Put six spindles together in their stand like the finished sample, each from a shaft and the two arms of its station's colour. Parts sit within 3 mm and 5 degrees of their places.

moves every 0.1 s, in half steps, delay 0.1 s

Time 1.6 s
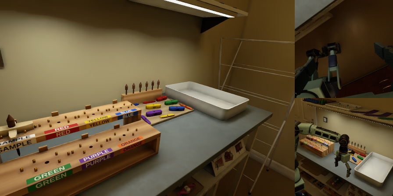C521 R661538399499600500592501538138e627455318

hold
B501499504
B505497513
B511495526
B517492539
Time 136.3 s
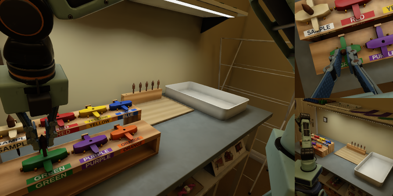C521 R442564332478594526578501562014e537464333

R500526500500500500500
R502512499
hold
hold
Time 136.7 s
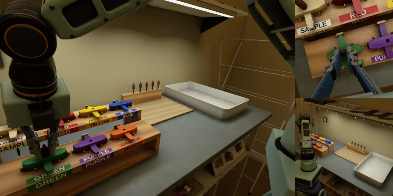C521 R442569332478594526578501562014e535466333

hold
R500500500500500500513
hold
hold
hold
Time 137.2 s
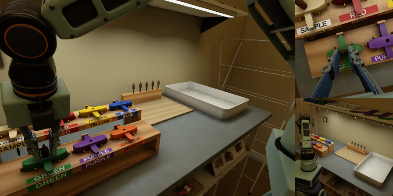C521 R442569332478594526578501562021e535466333

R500486500
R500458500
R501438504
R505438511
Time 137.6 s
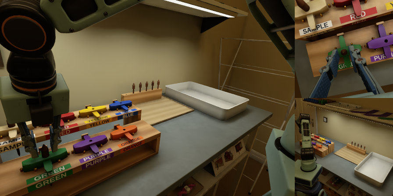C521 R442565332478594526578501562028e537465333

R510446537500500500504
R520462575
R529474605e536472553
R533486617
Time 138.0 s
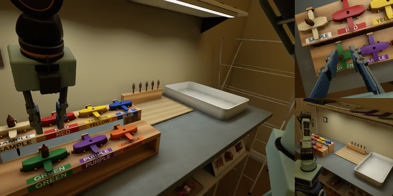C521 R444553340478594526578501562032e542459337

R534492626
R535498627
R535502627
R533504624
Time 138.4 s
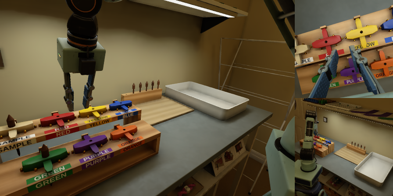C521 R452551367478594526578501562032e550454349

R534504621
R534504626500500497500
R534504626
R534506626e517510557
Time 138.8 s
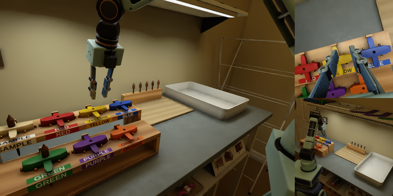C521 R459552394478594526578501562032e555454359

R534506621e517512557
R535504623e515516555
R534504621
R534506621
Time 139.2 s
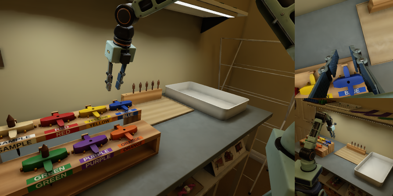C521 R467553422479594526578501562032e558457372

R534506626
R533506624
R535508623
R533510624
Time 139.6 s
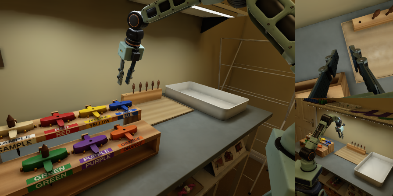C521 R473554446479594525578501562032e560464385

R532512620
R529516608
R523518587
R516522560
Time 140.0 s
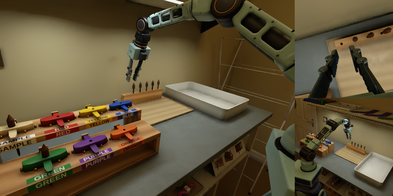C521 R480556472479594525578501562032e560478397

R510518535
hold
hold
hold
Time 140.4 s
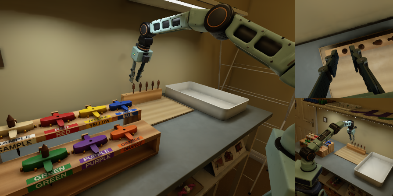C521 R484561483478594525578501562032e559486402

hold
R498520501
R498538501
R498548501
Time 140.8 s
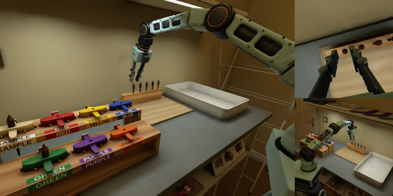C521 R483562483478594526578501562032e559486402

R498540501
R499526498
hold
hold
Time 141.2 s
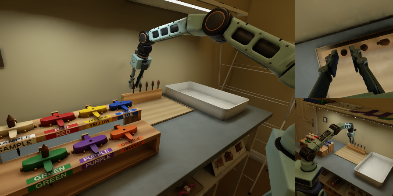C521 R483570483479594526578501562032e559488403

R500498500500500500468
hold
hold
hold
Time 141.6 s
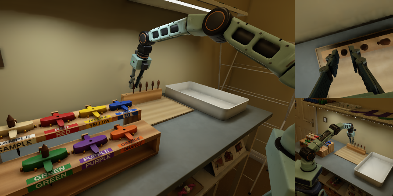C521 R483570483479594526578501562024e559488403

hold
hold
hold
hold
R500478500
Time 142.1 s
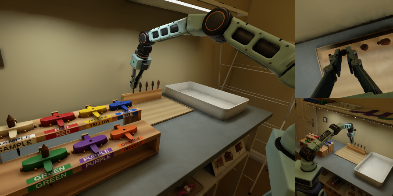C521 R483570483479594526578501562014e559488403

R500456500
R502436499
R502432499
R500434500
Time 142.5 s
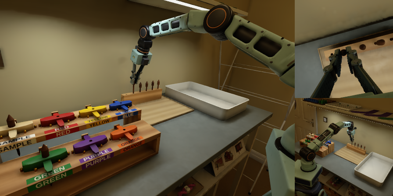C521 R483562483478594526578501562014e559486402

R499448496
R500472476e513470491
R502492449
R505500418
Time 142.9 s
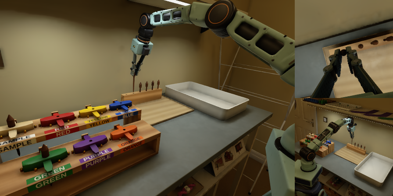C521 R483551481479594526578501562014e560482400

R505502390
R507500376
R507494374
R509484380
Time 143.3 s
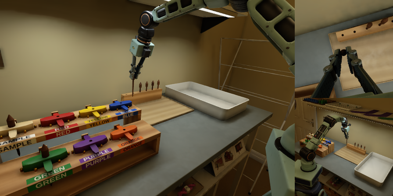C521 R484551459478594527578501562014e567462387

R508474378
R507456386
R503440392
R493432399
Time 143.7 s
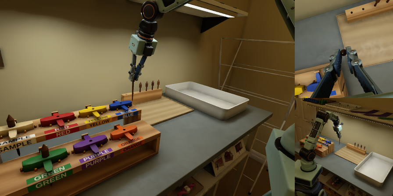C521 R486544433478594527578501562014e573449371

R480432401
R471450395
R467472386
R467494386
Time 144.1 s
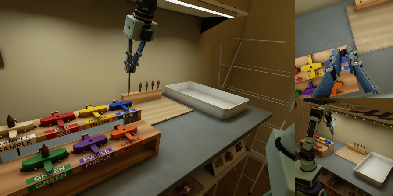C521 R482530410479594526578501562014e576442358

R466506381e488500477
R463512381
R463516381
R462520382
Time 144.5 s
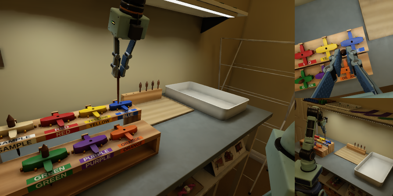C521 R475531385479594526578500562014e574442352

R463522384
R465522394
R470520411498500501500
R478520435
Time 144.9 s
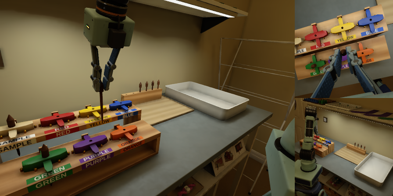C521 R467535360480594526578500562014e566444347

R484518457
R492510479
R498504494
hold
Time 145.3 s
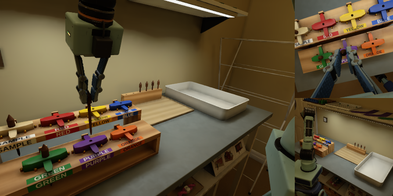C521 R464539349479594526578500562014e562446344

hold
R500516500
R500532500498498501500
R498538501
